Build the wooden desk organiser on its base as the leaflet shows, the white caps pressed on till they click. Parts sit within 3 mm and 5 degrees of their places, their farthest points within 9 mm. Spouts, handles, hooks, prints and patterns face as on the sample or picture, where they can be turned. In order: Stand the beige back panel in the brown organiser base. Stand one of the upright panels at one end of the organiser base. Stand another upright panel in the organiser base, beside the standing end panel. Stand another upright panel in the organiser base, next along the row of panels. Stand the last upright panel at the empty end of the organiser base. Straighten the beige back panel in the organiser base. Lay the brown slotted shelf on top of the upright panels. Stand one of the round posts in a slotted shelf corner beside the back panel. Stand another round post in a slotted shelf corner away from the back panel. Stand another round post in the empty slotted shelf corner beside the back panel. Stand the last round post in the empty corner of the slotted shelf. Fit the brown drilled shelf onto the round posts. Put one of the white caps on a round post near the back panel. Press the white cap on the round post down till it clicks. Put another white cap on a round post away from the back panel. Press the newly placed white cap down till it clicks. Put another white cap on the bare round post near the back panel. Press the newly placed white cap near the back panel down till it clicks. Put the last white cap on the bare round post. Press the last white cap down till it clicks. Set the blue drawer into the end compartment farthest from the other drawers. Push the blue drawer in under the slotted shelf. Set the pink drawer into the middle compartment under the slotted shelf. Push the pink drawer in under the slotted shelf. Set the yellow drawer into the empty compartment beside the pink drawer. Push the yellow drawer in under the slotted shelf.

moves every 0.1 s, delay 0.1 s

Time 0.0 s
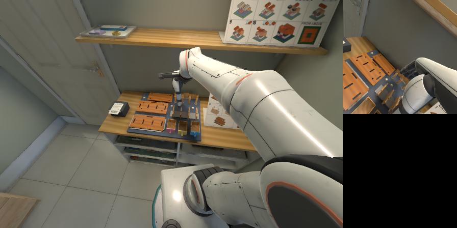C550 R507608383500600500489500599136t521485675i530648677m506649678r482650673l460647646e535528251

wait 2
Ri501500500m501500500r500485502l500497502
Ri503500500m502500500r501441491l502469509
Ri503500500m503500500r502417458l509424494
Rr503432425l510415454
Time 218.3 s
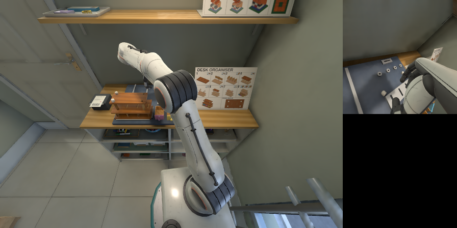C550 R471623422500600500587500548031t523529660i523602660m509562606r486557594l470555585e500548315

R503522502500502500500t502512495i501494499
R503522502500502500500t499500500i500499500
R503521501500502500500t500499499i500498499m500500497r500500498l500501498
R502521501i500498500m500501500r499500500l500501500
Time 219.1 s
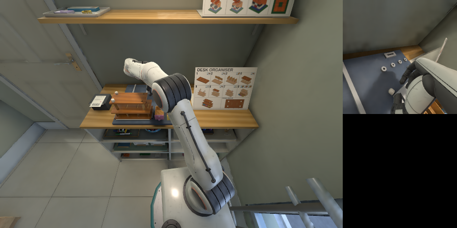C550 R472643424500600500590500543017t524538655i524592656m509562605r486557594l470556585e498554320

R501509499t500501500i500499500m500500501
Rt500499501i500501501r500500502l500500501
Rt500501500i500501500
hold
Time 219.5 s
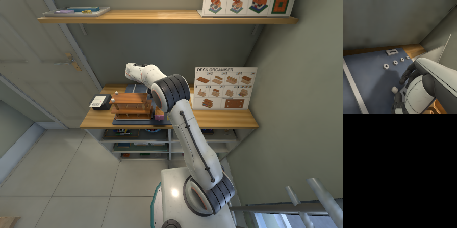C550 R472648424500600500590500543015t524540654i525591656m509562605r486557593l469555584e497555321

R501499499t500501500
R501502500500503500500
R502506501500506501500
R502510502499506501500
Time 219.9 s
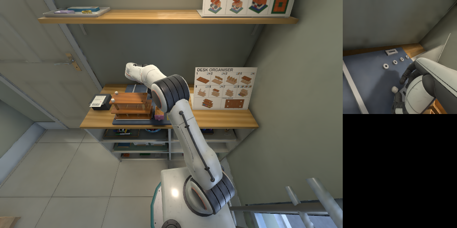C550 R472649424500600500591500540014t524541655i525592656m509562605r486557594l469556584e497556321

R502511502500505501500
R501510501
R501508499500501500500
R501505499
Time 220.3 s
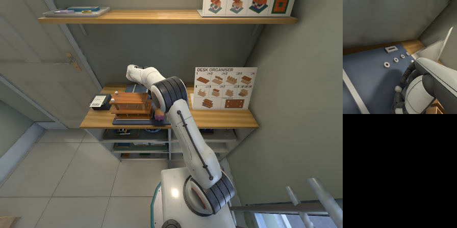C550 R472654425499600500594501535014t524541655i525592656m509562605r486557594l469556584e496559324

hold
hold
Rt500504500i500496500
Rt500505500i500495500
hold
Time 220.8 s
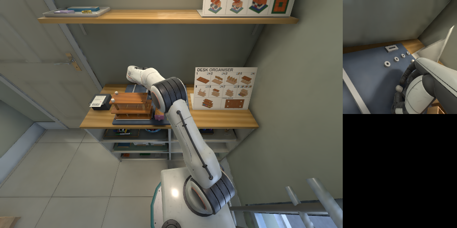C550 R472655425499600500594501535013t524542655i525591656m509562605r486557594l469556584e495560325

Rt500503500i500495500
Ri501495500
Rt500502500i501495500
Rt500503500i501495500
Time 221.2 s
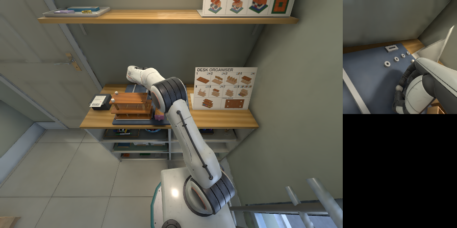C550 R472655425499600500594501535005t524547655i525585657m509562605r486557594l469556584e495560325

Rt500499500i500499500
Rt500501499i500498499m500500499r500500499l501500499
Rt500503498i500497498m500500495r500500496l501501496
Rt501503498
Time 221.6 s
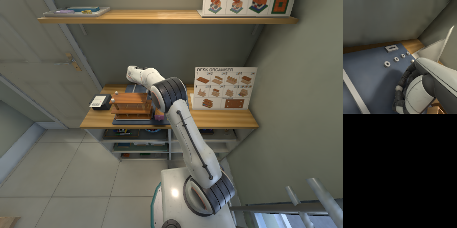C550 R472654425499600500594501535004t524547655i526583657m509562605r486557594l470556584e495560325

Rt501504499i501497499m500500495r500500496l501501496
Rm500500496r500500496l500501497
Ri500497499m500500496r500500496l500501497
Rm500500496r500501496l500501497
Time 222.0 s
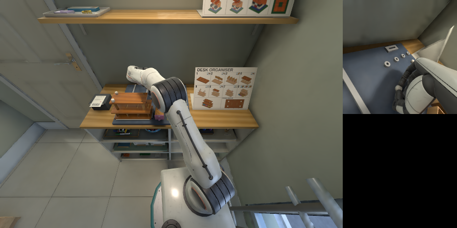C550 R472654425499600500594501535002t525549654i526582656m509562598r486557588l470557579e495560325

R501496499m500500496r500501496l500501497
R500489499m500501496l500501497
R500483500500496500500t500504499i501496499r500501497
R499480502500487500500
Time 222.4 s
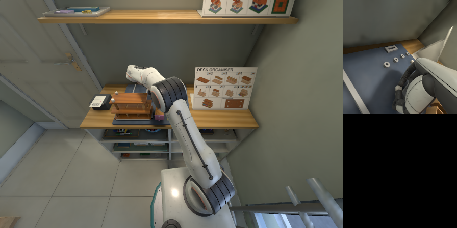C550 R472653425499600500594501535002t525549654i526581656m509562593r486558583l469558575e496559324

R498483504500478500500r499502499
R496488505500473500500
R496495505501470500500
R495498505501469501500
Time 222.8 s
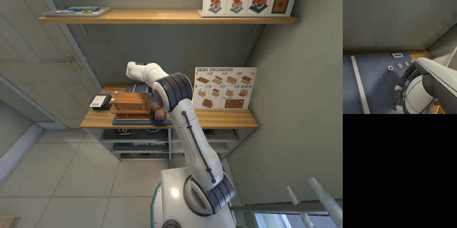C550 R471646427500600499580501561002t525549655i526581657m509563592r486560582l469559574e499552319

R495499504501470501500
R496501504501471501500
R498504504501477501500
R499507502501487501500
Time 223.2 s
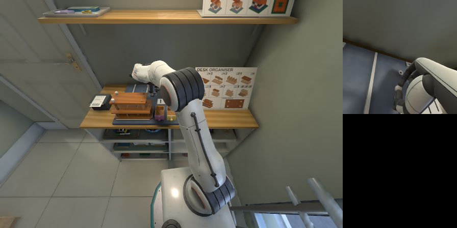C550 R468646429501600499544501590002t525549655i526581657m509563592r485560582l469559574e505545314

R500508500501495501500
R501505499
hold
hold
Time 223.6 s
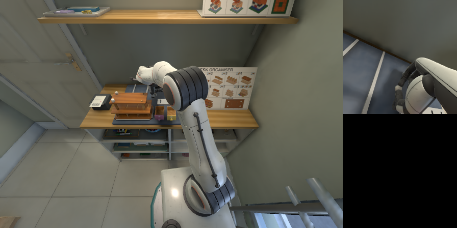C550 R468649430500600500533500594002t525549655i526581657m509563592r485560582l469559574e507545313

R501502500
R501505500
R501507499
R501508499500500501500
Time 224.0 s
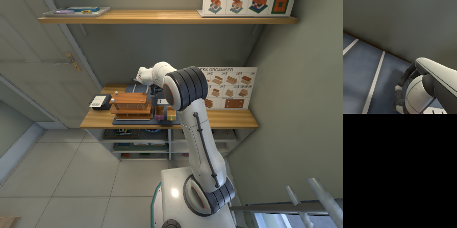C550 R468651430500600500533500594002t525549655i526581657m509563592r485560582l469559574e506545314

R501508499
R502506500t500503499i500497498
Rt500501500i500499500
R501501499t500499500i500501500
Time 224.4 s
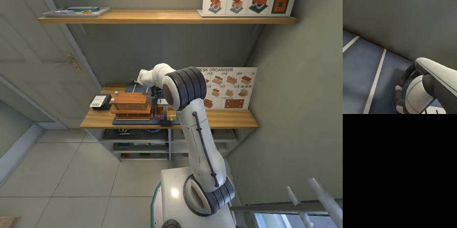C550 R468654430499600500533500594002t524549655i526581657m509563592r485560582l469559574e506546315

Rt500498500i500502500
Rt500498500i500502500
Rt501497500i500503500
Rt500494501i499507500m500500502r500499502l500499502
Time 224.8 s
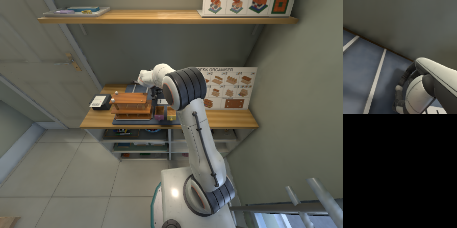C550 R468655430499600500533500594005t524547655i526583657m509563592r485560582l469559574e506546315

Rt500493500i499509500m500499507r500500504l501498505
Rt500497500i499506500m500500509r500499505l500499505
Rm500500508r500500505l500501504
Rm500500506r500501504l500500502
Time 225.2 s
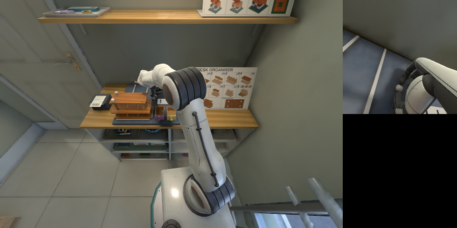C550 R468655430499600500533500594015t524541655i525592657m509562598r486559586l469557578e506546315

Rm500500504r500500503l501500502
Rr500500503l501500502
Rl501500502
Rr500499502l500499502
Rm500500501
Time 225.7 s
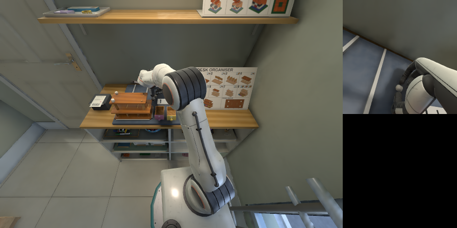C550 R468655430499600500533500594014t524541655i525592657m509562605r486559592l469557583e506546315

Rr500499501l501499501
R501499499500500499500r500499501l501499501
R500498500498500495500r500499501
R499497501496500490500
R498498502494500482500
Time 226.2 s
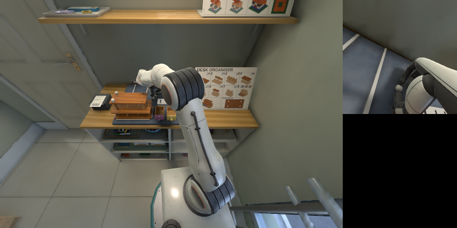C550 R468654431504600498533501594014t524541655i525592657m509562605r486557593l470556584e505547315

R497498502492499475500
R496498502490499471500
R496499501490500470500
R497500500491500473500
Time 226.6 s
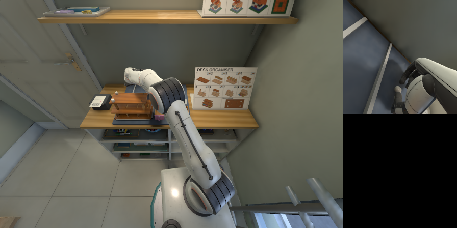C550 R469653431540591485533501594014t525541655i525592657m509562605r486557594l470556584e494560324

R498501499492499476500
R499501499493499479500
R499501499494500483500
R500501499496500488500
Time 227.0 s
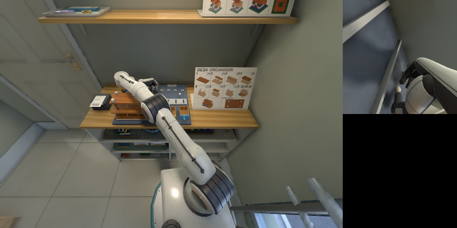C550 R469652431567571476533501594014t525541655i525592657m509562605r486557594l470556584e482583331

hold
hold
hold
hold
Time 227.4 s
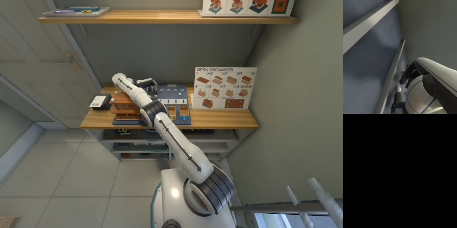C550 R469652430572565475533501594014t525541655i525592657m509562605r486557594l470556584e479594333

hold
R500501499500498500500
R499503498500497500500t500503500i500497500
Rt500505500i501494500
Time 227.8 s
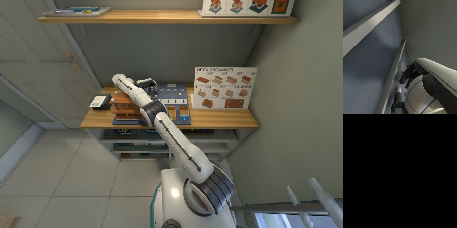C550 R469653430572565476531501595014t525541655i525592657m509562605r486557594l470556584e479593333

R501500498500499500500
R501499499t500503500i501494500
Rt500502500i500494500
Rt500502500i500494500
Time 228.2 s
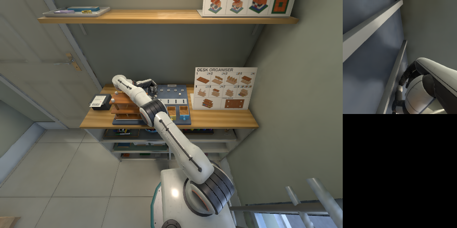C550 R468654430573564477530501595006t525546655i526585657m509562605r486557594l470556584e479591332

Rt500499499i500499499
Rt500501498i500498498m500500498r500500498l501500499
Rt500503498i500497498m500499495r500500496l501501496
Rt500504499i500496499r500500496
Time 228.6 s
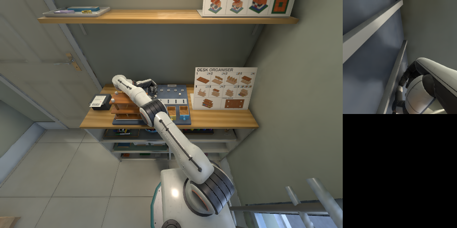C550 R468654430573564477530501595005t524546654i525583656m509562604r486557593l470556584e479591332

Ri501496499m500500495r500500496l501501496
Rt501504499m500500495r500500496l501501497
Rr500501496l500501497
R501498499m500500496r500501496l500501497
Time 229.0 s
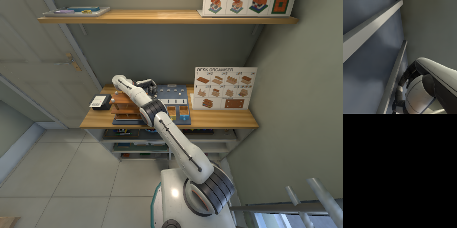C550 R468654430573564477530501595004t524547654i526582657m509562597r486557587l470557578e479591332

R501493499m500500496r500501496l500501497
R502487499501501502500
R503484500503503508500m500501497r499502498l500501498
R505485502505506515500
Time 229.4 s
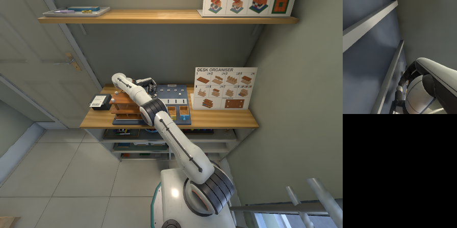C550 R468650430571566477531501595004t525547654i526582657m509562593r486558583l469558575e479590332

R506487503508509521500
R507492503510511525500
R507494502512512526500
R507494502514512526500
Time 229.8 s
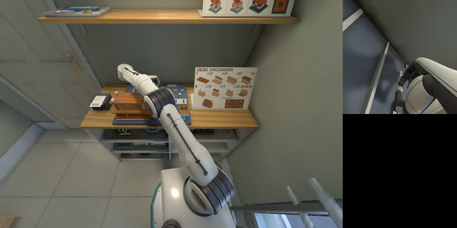C550 R469648432543588479544500590004t525547654i526582657m509563591r485560582l469559574e487574330

R507495501515512525500
R507496501515512525500
R507497500516511524500
R507497500518511522500
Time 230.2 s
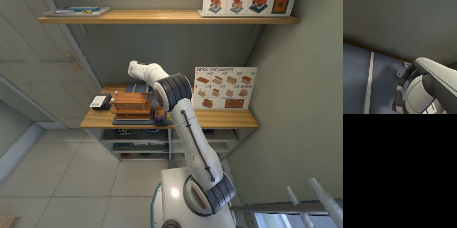C550 R469647434506600495559500581004t525547654i526582657m509563591r485560582l469559574e499555322

R507497499518511521500
R505498499518511520500
R505500499517510517500
R504503499515509514500
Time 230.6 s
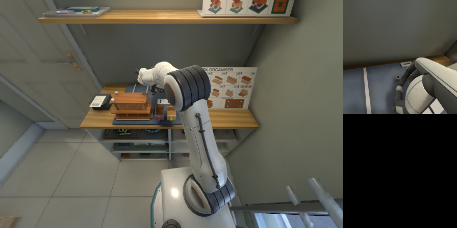C550 R470646436477594524572500570004t525547654i526582657m509563591r485560582l469559574e507543312

R502506499511507511500
R501509499506504506500
R501507499
hold
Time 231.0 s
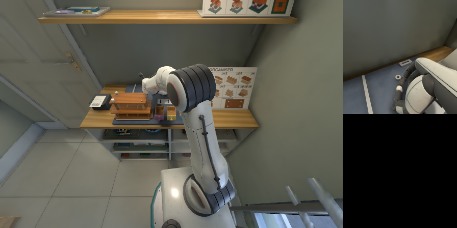C550 R470649436468587538577500564004t525547654i526582657m509563591r485560582l469559574e509541309

hold
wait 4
R501499500
hold
R502499500
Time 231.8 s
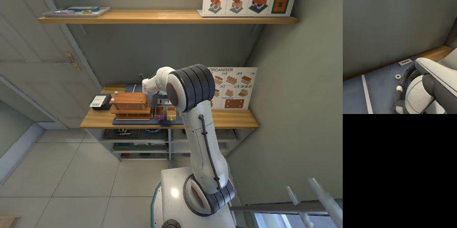C550 R470650436468587538577500564004t525547654i526582657m509563591r485560582l469559574e509541310

hold
R501499499
hold
R501502499
R501505499
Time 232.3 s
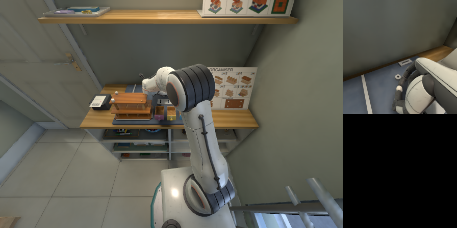C550 R470650436468587538577500564004t525547654i526582657m509563591r485560582l469559574e509541310

R501507500
R501507500
R501506499
R501505499t500503499i500497499r500501499
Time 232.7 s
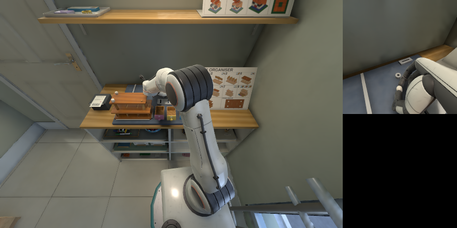C550 R470653436468587538577500564004t525547654i526582657m509563591r485560582l469559574e508542311

R500503499t500501500i500499500r500500499
Rt500499500i500501500r500499500
Rt500498500r500500501
Rt500498500i500502500
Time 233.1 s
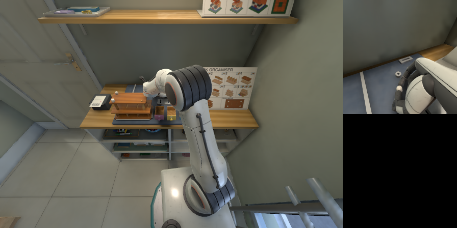C550 R470654436468587538577500564005t525546655i526583657m509563591r486559582l469559574e508543312

Rt500497500i500503500
Rt500495500i499507500m500500502r500499502l500499502
Ri499508500m500499508r500498506l501498505
Rt500499500m500499510r500498506l500499505
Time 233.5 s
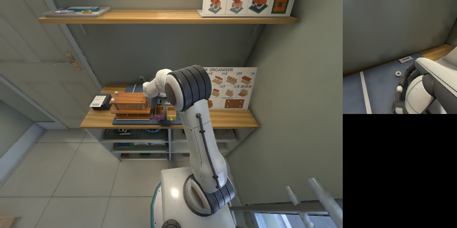C550 R470655436468587538577500564011t524542655i526587657m509563592r486559583l469559575e508543312

Rm499500509r500499506l501498506
Ri500500499m499500506r500499504l501498504
Rr500500503l501498504
Rm500500502r500500503l500500502
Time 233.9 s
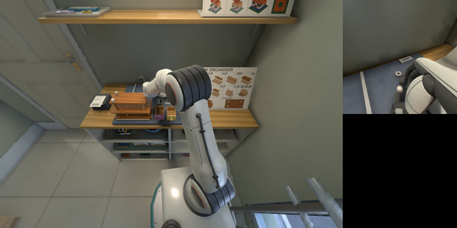C550 R470655436468587538577500564014t524541655i525592657m509562603r486557591l470556582e508543312

Rl500500502
hold
hold
R501492499
R501486500500499500500
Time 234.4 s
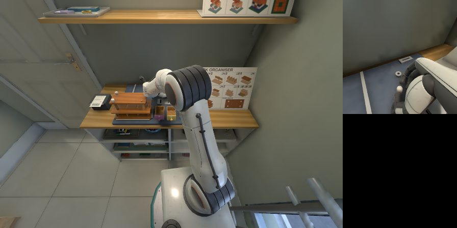C550 R470654436468587538577500564014t524541655i525592656m509562605r486557594l469555585e508543312

R501483500499497499500
R501483500496494497500
R500485501493488493500
R500489501491483489500
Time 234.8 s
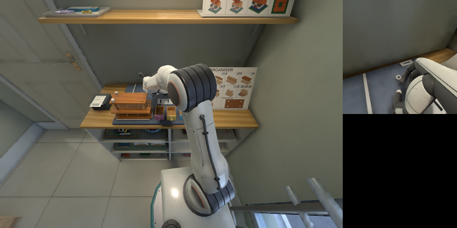C550 R470648436469589532572500569014t524541655i525592656m509562605r486557594l469555585e510541309

R500489502490481487500
R499489501490480486500
R498488500490479485500
R498490500492478484500
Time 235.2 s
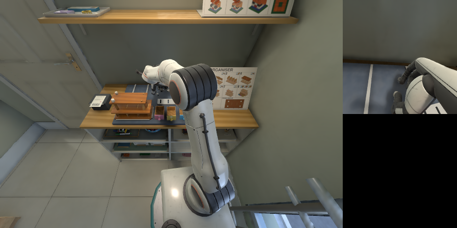C550 R470644436482598511549500587014t524541655i525592656m509562605r486557594l469555585e511542311

R498491500494482486500
R499493499496487490500
R500496499499493495500
R501498499500497498500
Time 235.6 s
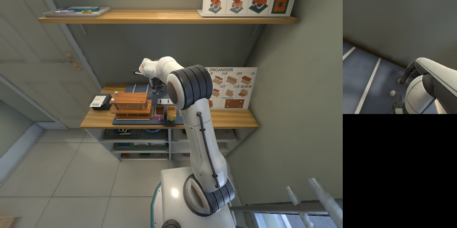C550 R470641435499600500528501596014t524541655i525592656m509562605r486557594l469555585e509544313

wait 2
Ri499500501
Rt500496506i499507509m500501507
Rt500480518i497525520m498509535
Rt500461522i505543520m497542563
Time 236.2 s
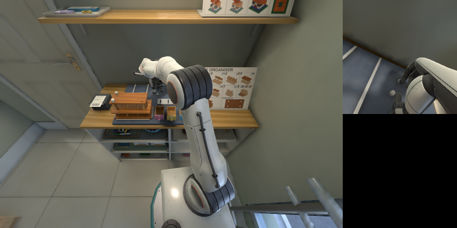C550 R470641435500600500526500596020t524538659i524598663m509562610r486557594l469555585e509544313

Rt498456514i508544509m495570561
Rt498466502i509523501m501573533
Rt498483498i506510498m505542509
Rt499492498i503504499m504520499
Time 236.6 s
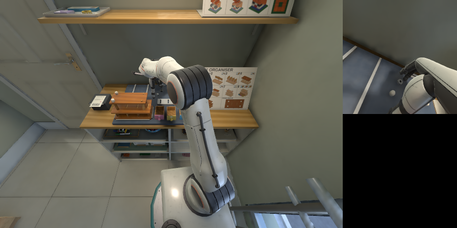C550 R470641435500600500526500596130t523490677i531645678m506637679r486557594l469555585e509544313

Rt499497499
R501497499t499504501i500497501m501499499
R501493499t500510501i500491501m500490500
R500491499t500513501i500488500m500488500
